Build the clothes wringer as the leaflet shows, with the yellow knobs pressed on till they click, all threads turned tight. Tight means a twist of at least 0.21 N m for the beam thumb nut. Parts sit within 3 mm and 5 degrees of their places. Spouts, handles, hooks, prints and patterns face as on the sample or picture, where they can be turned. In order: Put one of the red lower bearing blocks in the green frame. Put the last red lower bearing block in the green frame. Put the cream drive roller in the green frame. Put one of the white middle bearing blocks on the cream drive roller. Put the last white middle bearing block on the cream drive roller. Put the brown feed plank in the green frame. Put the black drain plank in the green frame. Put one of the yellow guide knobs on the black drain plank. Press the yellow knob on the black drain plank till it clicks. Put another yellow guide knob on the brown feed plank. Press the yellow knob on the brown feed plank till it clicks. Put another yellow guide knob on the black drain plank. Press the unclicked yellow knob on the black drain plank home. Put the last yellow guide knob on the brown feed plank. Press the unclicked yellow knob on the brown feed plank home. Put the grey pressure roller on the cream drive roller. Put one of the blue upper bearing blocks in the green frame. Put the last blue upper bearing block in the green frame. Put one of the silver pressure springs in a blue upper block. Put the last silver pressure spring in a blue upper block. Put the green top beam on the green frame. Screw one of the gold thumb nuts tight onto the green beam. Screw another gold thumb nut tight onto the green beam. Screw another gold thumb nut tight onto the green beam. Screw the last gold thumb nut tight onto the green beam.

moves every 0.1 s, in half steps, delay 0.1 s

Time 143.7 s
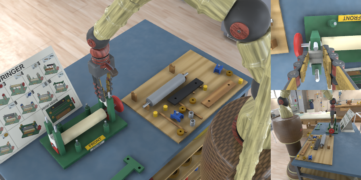C547 R455778512499600499424498435029e517631476

R504542499
R504528499
R504516499
hold
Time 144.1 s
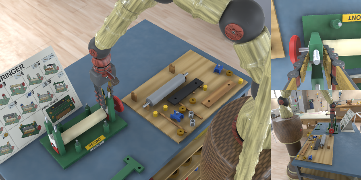C547 R456788512498600499424498435029e514637478

R503500500
hold
hold
R503500500500500500523
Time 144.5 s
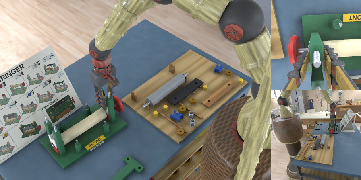C547 R456788512498600499424498435029e513637478

hold
hold
R504500499
hold
